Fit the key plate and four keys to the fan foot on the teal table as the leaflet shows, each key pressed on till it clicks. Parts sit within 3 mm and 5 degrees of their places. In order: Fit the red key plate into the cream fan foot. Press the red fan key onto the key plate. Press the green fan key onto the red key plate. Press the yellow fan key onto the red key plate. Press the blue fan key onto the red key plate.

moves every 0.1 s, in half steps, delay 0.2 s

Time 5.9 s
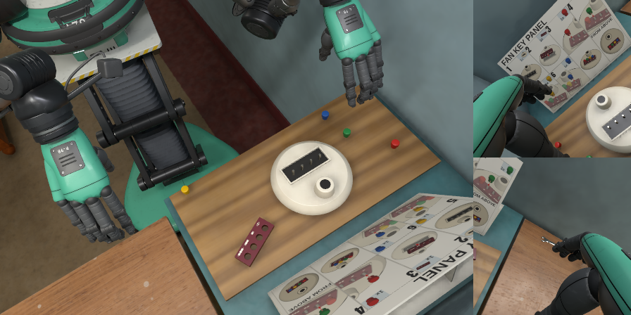C561 R438629304500600500537500407096t515488623i521606624m504606625r487607622l472604602e352617324 L533639363501600500462500593096t515512623i521394624m504394625r487393622l472396602e500657430

hold
hold
hold
Li501500500r500513502l500503502
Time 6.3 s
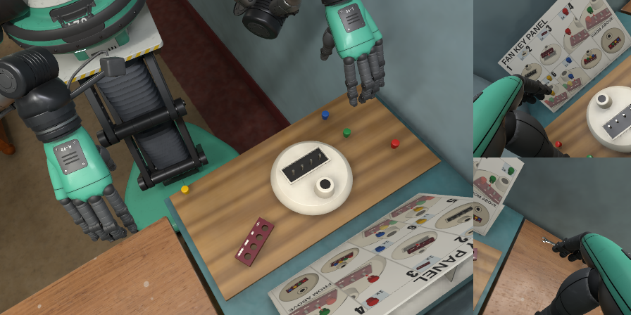C561 R438629305500600500537500407096t515488623i521606624m504606625r487607622l472604602e352617324 L533639364501600500462500592096t515512623i521394624m504394625r487393622l472396602e500657430

Li502500500m501500500r501546492l502524507
Lm502500500r502561468l506556494
Li502500500r502551450l507561465
Lr501521456l504539454
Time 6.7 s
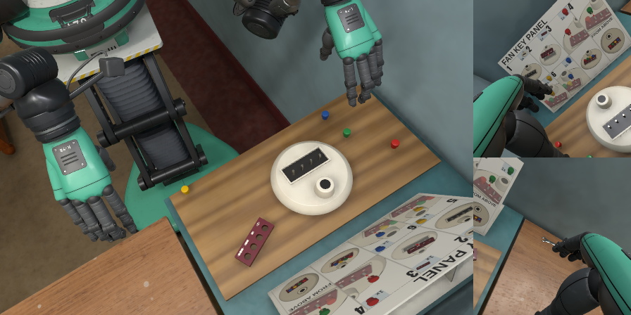C561 R438629305500600500537500407096t515488623i521606624m504606625r487607622l472604602e352617324 L533639363501600500462500592096t515512623i522395624m504394625r488424620l473410608e500657430

Lr501505475l502510464
Ll500500488
Lt500499500i500503501m500501500r501500496l501499494
L496504495t500494501i500510501m500507500
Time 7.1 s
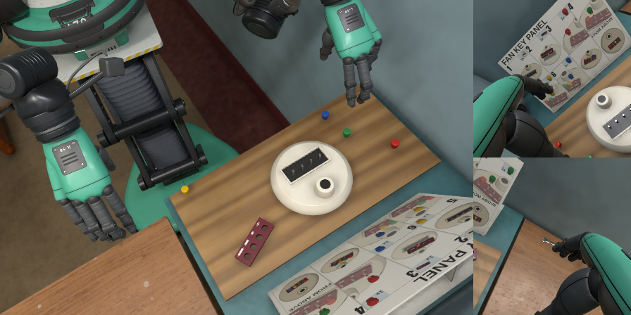C561 R438629305500600500537500407096t515488623i521606624m504606625r487607622l472604602e352617324 L533639363501600500462500592096t515512623i524395624m506394625r490460569l478461563e500657430

L488508487500498500500t500489501i500514501m500512500e501500508
L476518472500494500500t500485501i500512500m500512500e506498519
L466526458500492500500t500487500i500510500m500512500e510492526
L453536446500488500500t500488500i500511500m500512500e504498511
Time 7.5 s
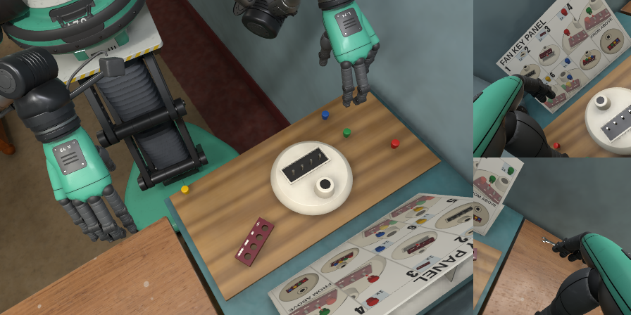C561 R438629305500600500537500407096t515488623i521606624m504606625r487607622l472604602e352617324 L532640362501600500461500592084t515504624i524407626m506403625r490460567l479461559e500657430

L443542434500484500500t500494500i500504500m500512500
L439548427498480501500t500494500i500504500m500505500
L438548425498480501500t500499500i500501500m501500500
L436550426500478500500t500488499i499507499m500504499r500500498l500500499
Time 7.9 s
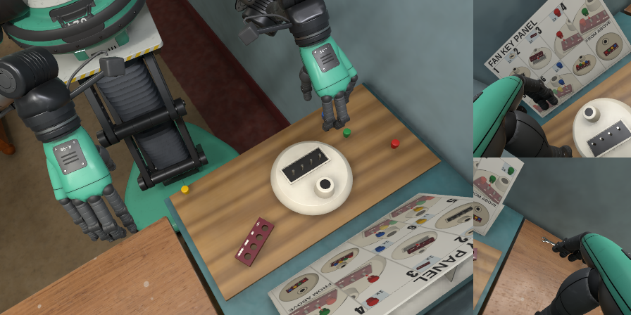C561 R438629305500600500537500407096t515488623i521606624m504606625r487607622l472604602e352617324 L523647352501600501454499589060t515491624i524417626m506416625r490460567l479461559e501657432

L439548427500478500500t500498500i500502500m500502500r500500499l500500501
L440550429498476501500t500491499i500504499m500506499l500500499
L440554429498476501500t500503500i500498500m500500501r500500501l500500501
L440558431500478500500i500499500
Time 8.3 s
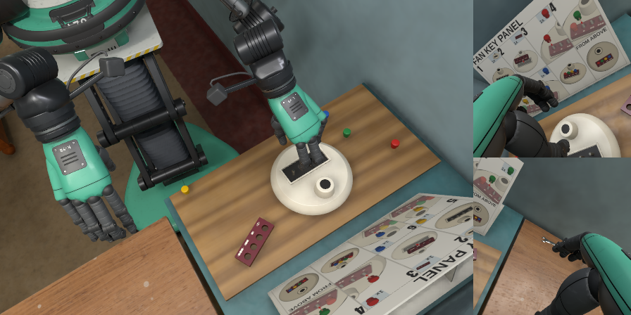C561 R438629305500600500537500407096t515488623i521606624m504606625r487607622l472604602e352617324 L510657336500600501440499580049t515484624i523421625m506420625r490460565l479461559e495660423

L443560432500478500500
L446564435499478498500m500499500
L449570439497480499500
L453576446498482501500
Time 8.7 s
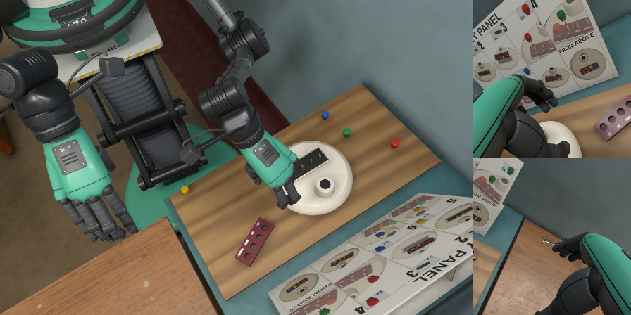C561 R438629305500600500537500407096t515488623i521606624m504606625r487607622l472604602e352617324 L497671320500600501426499568052t515486624i523420625m506420626r490460566l479461560e486663412

L460578454498484501500e466502473
L472572465500486500500e488494483
L483564480500490500500e497496490
L493550490498494501500
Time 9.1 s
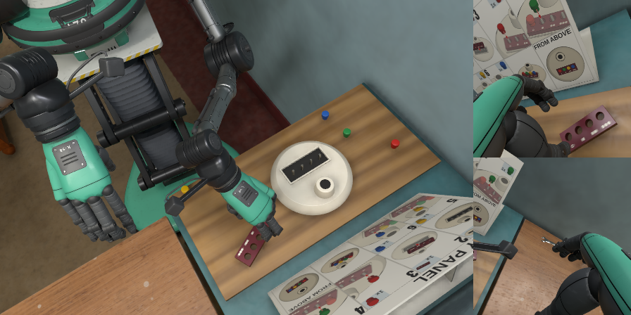C561 R438629305500600500537500407096t515488623i521606624m504606625r487607622l472604602e352617324 L488687309500600500418500558052t515486624i523420625m506419626r490460566l479461560e477664405

L497536497
L500518500
hold
hold
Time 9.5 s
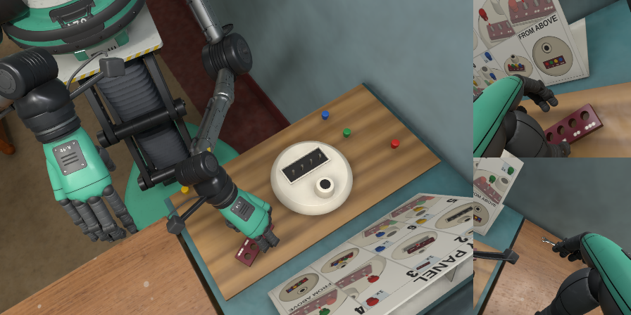C561 R438629305500600500537500407096t515488623i521606624m504606625r487607622l472604602e352617324 L486696307500600500416500555052t515486624i523420625m506419626r490460566l479461560e476664404

hold
L501508502t500499500
L503518501t500494500i500503500m500503499r500500499l500500499
L503528503t500498500i500502500r499500500
L505534503499498498500t500495500i500503500m500503499r500500499
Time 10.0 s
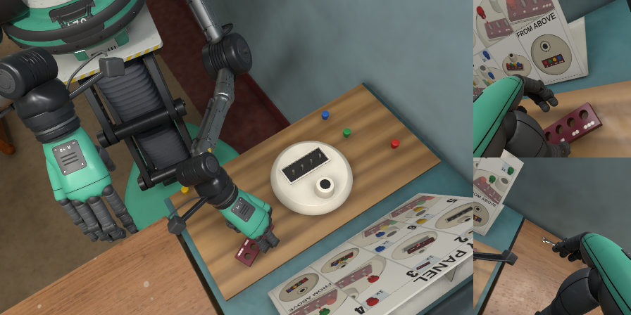C561 R438629305500600500537500407096t515488623i521606624m504606625r487607622l472604602e352617324 L486697307500600500416500555052t515486624i523420625m506419626r490460566l479461560e476664404

L503534503t500501500i500501500m500501500r500500501
L500528500l501500501
L500520500m500500501
L500512500t500498500i500502500m500502500
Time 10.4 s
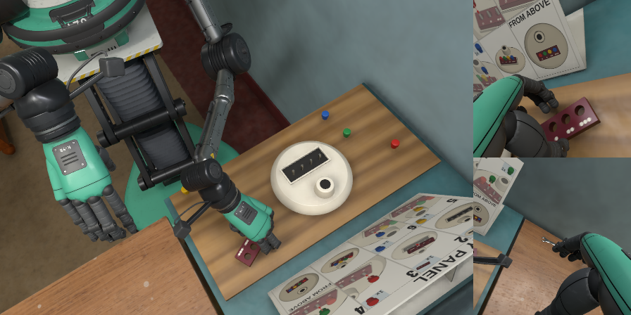C561 R438629305500600500537500407096t515488623i521606624m504606625r487607622l472604602e352617324 L487704307501600500416501554045t515482624i523422625m506422625r490460566l478461559e475665405

L500506500t500496500i500505500m500504500r500500499
L500504500t500496500m500505500
Lt500496500i500505500m500504500
Lt500497500i500504500m500504500
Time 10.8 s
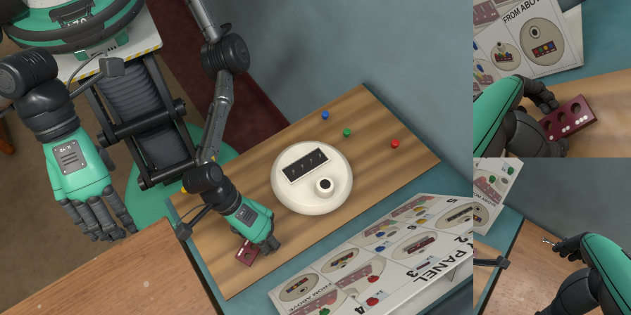C561 R438629305500600500537500407096t515488623i521606624m504606625r487607622l472604602e352617324 L487707307501600500416501554043t515482624i523424625m506424625r490460567l479461560e475666406

Li500501500m500501500l500500499
Lt501489498i500504499m500504499r500500498l500500498
L499498503t501482496i499508498m500507497r500500497l500500497
L499488503t501481496i499509498m500508497r500500497
L500476500t501481496i499511498m500510497r500500497l501500497
L503456501500504500500r500500497
